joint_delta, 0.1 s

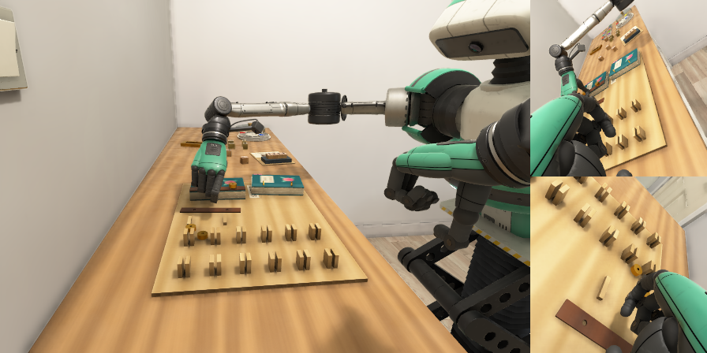R joints 99 33 -83 60 116 -70 -69, 657 -132 36, 9 0 -100, 4 100 1, 21, tips 16 21 106, 17 70 107, 6 44 73, -10 40 65, -21 39 59. L joints 93 97 -67 124 139 -66 -56, 393 239 159, 5 -25 -97, -20 94 -26, 23, tips 17 -20 106, 17 -73 107, 6 -43 74, -10 -40 66, -21 -39 59. Torso joints 148. Base. Camera 626 559 330, -12 -94 -32, -99 11 3

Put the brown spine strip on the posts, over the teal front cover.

R500499500499501499500501t501500500i500502500m500500502r500501501l500501501 L500500500500500500500501t500500500m500500500r500500500l500500500 B500500500
